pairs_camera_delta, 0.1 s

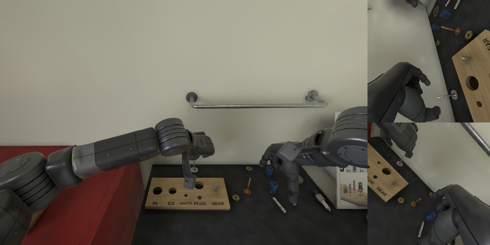R 236 145 434, 2 88 48, -19 -47 86, 71, tips 15 -12 123, 15 106 124, 7 43 74, -10 40 67, -21 39 60. L 44 120 577, -17 46 87, -95 17 -27, 31, tips 15 -15 124, 15 -78 126, 6 -43 74, -10 -40 66, -21 -39 59. Base. Head 9 20. Camera 503, -2 -88 -48

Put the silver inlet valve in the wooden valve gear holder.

R: grip=+1 thumb thumb_x=+0 thumb_y=+0 thumb_z=+0 index index_x=+0 index_y=-1 index_z=-1 middle middle_x=+0 middle_y=+0 middle_z=+0 ring ring_x=+0 ring_y=+0 ring_z=+0 little little_x=+0 little_y=+0 little_z=+0 | L: position x=+3 y=+2 z=+13 rotation rx=+0.2 ry=+0.2 rz=-0.1 grip=-5 thumb thumb_x=+0 thumb_y=-3 thumb_z=+0 index index_x=+0 index_y=+5 index_z=+0 middle middle_x=+0 middle_y=+0 middle_z=+0 little little_x=+0 little_y=+0 little_z=+0
